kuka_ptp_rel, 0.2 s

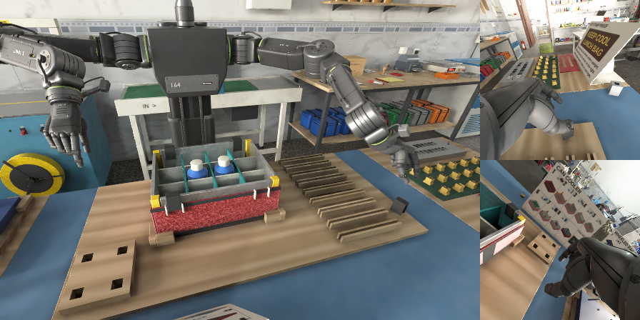R joints 118 74 -119 123 65 -61 56, 493 -296 206, 0 0 -100, 100 0 0, 32, tips 13 8 104, 13 70 105, 5 37 62, -8 34 55, -18 33 50. L joints 93 40 -119 55 55 -68 149, 682 487 130, 55 15 -82, 26 -97 0, 22, tips 13 -15 104, 13 -64 106, 5 -36 62, -9 -34 56, -18 -33 50. Torso joints 729. Base. Camera 1034 -86 482, -82 25 -52, 28 96 1

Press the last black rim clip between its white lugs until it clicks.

L: PTP_REL {A1 -0.94, A2 -0.46, A3 0.05, A4 -0.88, A5 -0.12, A6 0.63, A7 0.31}
L: GRIP(22.6)
